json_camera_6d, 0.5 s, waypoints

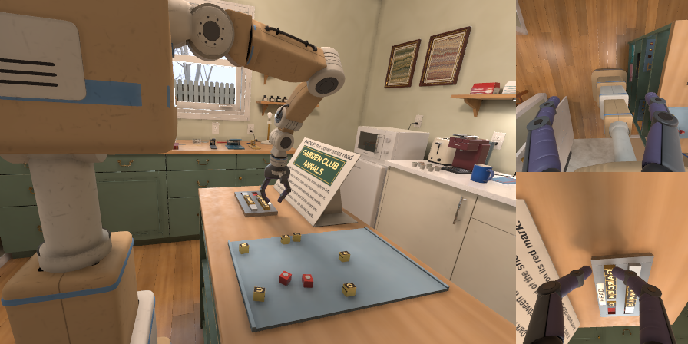R 60 103 903, -8 90 43, -99 -1 -16, 30, tips 0 -24 146, 0 23 146. L -570 -239 771, -6 96 27, 96 -2 28, 126, tips 0 75 146, 0 -74 147. Base. Camera 416, 6 -96 -27
{"right": {"position": [0.060, 0.103, 0.903], "rotation": [0.144, 0.439, -0.887, -0.986, -0.010, -0.164], "gripper": 0.030, "thumb": [0.000, -0.024, 0.146], "index": [0.000, 0.023, 0.146]}, "left": {"position": [-0.570, -0.239, 0.771], "rotation": [-0.279, -0.277, 0.919, 0.959, -0.023, 0.284], "gripper": 0.126, "thumb": [0.000, 0.075, 0.146], "index": [0.000, -0.074, 0.147]}, "base": [0.000, 0.000, 0.000]}

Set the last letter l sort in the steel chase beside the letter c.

{"right": {"position": [0.109, 0.142, 0.778], "rotation": [-0.001, 0.431, -0.902, -0.998, -0.055, -0.026], "gripper": 0.030, "thumb": [0.000, -0.024, 0.146], "index": [0.000, 0.022, 0.146]}, "left": {"position": [-0.570, -0.239, 0.772], "rotation": [-0.279, -0.279, 0.919, 0.959, -0.024, 0.283], "gripper": 0.126, "thumb": [0.000, 0.075, 0.146], "index": [0.000, -0.074, 0.147]}, "base": [0.000, 0.000, 0.000]}
